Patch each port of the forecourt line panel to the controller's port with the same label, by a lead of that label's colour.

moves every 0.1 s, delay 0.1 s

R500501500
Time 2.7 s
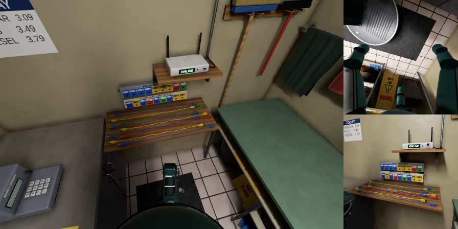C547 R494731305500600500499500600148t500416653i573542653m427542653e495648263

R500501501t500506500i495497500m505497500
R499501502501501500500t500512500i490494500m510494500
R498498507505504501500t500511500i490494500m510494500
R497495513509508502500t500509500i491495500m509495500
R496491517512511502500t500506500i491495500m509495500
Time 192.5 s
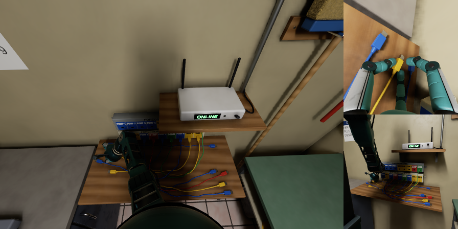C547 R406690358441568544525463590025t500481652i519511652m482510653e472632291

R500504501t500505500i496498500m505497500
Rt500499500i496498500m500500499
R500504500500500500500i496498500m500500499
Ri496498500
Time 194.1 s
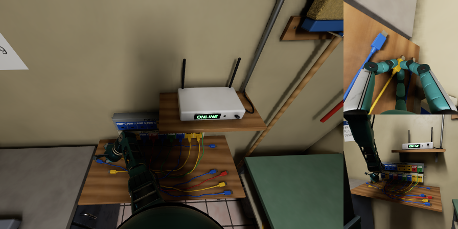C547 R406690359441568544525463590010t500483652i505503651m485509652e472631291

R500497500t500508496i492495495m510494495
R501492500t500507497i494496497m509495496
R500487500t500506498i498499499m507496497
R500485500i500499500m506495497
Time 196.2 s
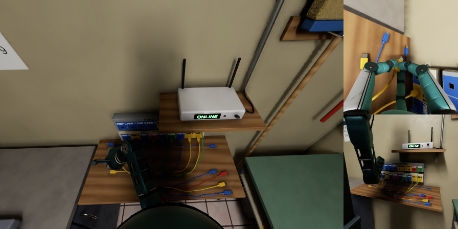C547 R423670344449564557543461582006t500485651i502501650m486508651e485646267

R551489496504518503500i489491492m520483486
R552492497505518503500i489492492m520483486
R553494498505518503500i489492492m519483486
R552496500505518502500t499519489i490492492m519483485
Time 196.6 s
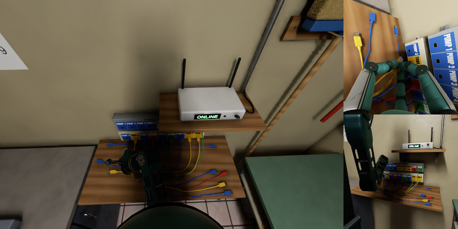C547 R444664342461558572563460567005t500485651i501501650m486508651e493649253

R552497502505517502500t499519489i490492492m519483485
R552498503506517502500t499519489i490492492m519482485
R553497504506517501500t499520489i490492492m519482485
R552496506506517501500t499520489i491492493m519482485
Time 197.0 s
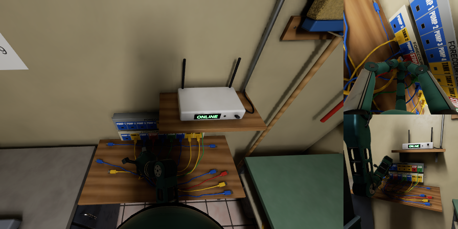C547 R466662342478552583578458546005t500485651i501501650m486508651e495650241

R551495509506516501500t499520489i491492493m519482485
R550493511506515500500t499517491i494494496m516483488
R548490514506514500500t499515492i497496498m514485490
R546487518506512500500t499518490i495494496m516483488
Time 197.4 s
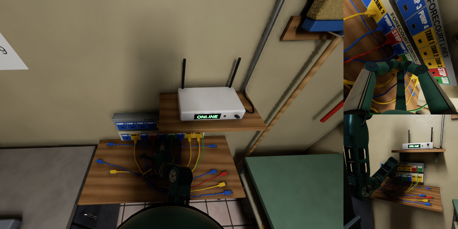C547 R488659345497544590587456524005t500485651i502501650m486508651e494650237

R541486523506511500500t499516491i498496498m513485490
R534487529505509499500t499516491i498496498m513485490
R524489527503506499500t499516491i498496498m513485490
R514494519502503499500t499516491i498496498m513485490
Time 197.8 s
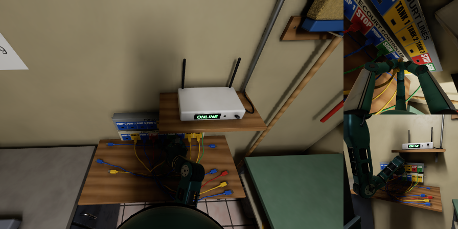C547 R505653354511537592589455507006t500485651i502501650m486508651e496650244

R505499510t499516491i498496498m513485490
Rt499516491i498496498m513484490
Rt499516491i498496498m513484490
R500501499t499516491i498497499m513484490
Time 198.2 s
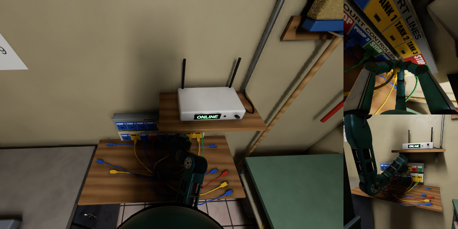C547 R509651359514535593589454504006t500485651i502501650m486508651e497650249

Rt499516491i498497499m513484490
Rt499516491i498497499m513484490
Rt499516491i498496498m513484490
R500501501t499516491i498496498m513484490
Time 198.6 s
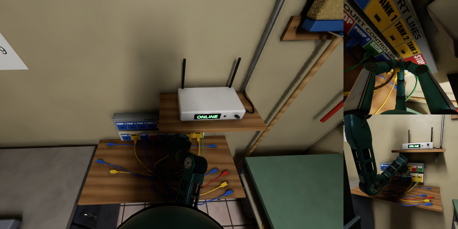C547 R509651359514535593589454504006t500485651i502501650m486508651e497650249

R500501504501500501500t499516491i498496498m513484490
R500502509t499516491i498496498m513484490
R500503513502500501500t499516491i498496498m513484490
R500502514t499516491i498496498m513484490
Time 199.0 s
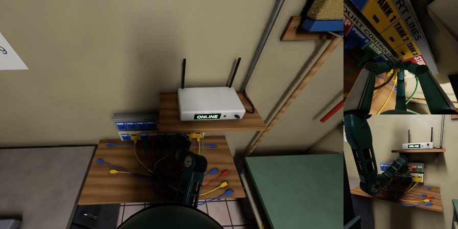C547 R509651362514534593589455504006t500485651i502501650m486508651e498650250

R500501512t499516491i498496498m513484490
R500500509t499516491i498496498m513484490
R499500506t499516491i498496498m513484490
R499500504t499516491i498497499m513484490
